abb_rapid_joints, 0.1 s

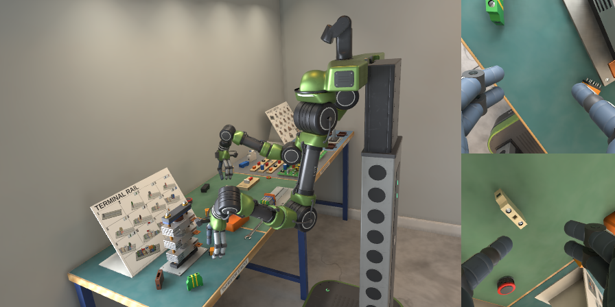R joints -19 37 80 -8 -94 -131, 649 9 112, -19 34 -92, -85 42 32, 52, tips 0 -35 145, 12 34 146, -12 34 147. L joints 64 9 117 52 -112 102, 358 565 93, 20 12 -97, 80 -60 9, 68, tips 0 43 146, 12 -42 147, -12 -42 147. Torso joints 577. Base. Camera -293 1404 779, 51 -80 -31, -86 -51 -10
T_ROB_R: MoveAbsJ [-18.5,36.9,80.0,-8.2,-94.4,-130.8], vmax, fine, tool0;
T_ROB_R: g_MoveTo 52.1;
T_ROB_R: Set_thumb [0.0,-35.1,145.5];
T_ROB_R: Set_index [11.5,34.1,146.4];
T_ROB_R: Set_middle [-11.5,34.1,146.8];
T_ROB_L: MoveAbsJ [64.0,9.4,116.6,51.6,-112.1,101.6], vmax, fine, tool0;
T_ROB_L: g_MoveTo 68.4;
T_ROB_L: Set_thumb [0.0,43.4,145.8];
T_ROB_L: Set_index [11.5,-41.9,147.0];
T_ROB_L: Set_middle [-11.5,-42.4,146.7];
Set_torso [577.0];
Set_base [0.0,0.0,0.0];

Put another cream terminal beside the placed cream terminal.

T_ROB_R: MoveAbsJ [-23.3,39.6,75.6,-25.4,-103.1,-112.8], vmax, fine, tool0;
T_ROB_R: g_MoveTo 52.2;
T_ROB_R: Set_thumb [0.0,-35.4,145.5];
T_ROB_R: Set_index [11.5,34.3,146.4];
T_ROB_R: Set_middle [-11.5,34.3,146.8];
T_ROB_L: g_MoveTo 68.7;
T_ROB_L: Set_thumb [0.0,43.0,145.7];
T_ROB_L: Set_index [11.5,-42.2,147.0];
T_ROB_L: Set_middle [-11.5,-42.7,146.8];
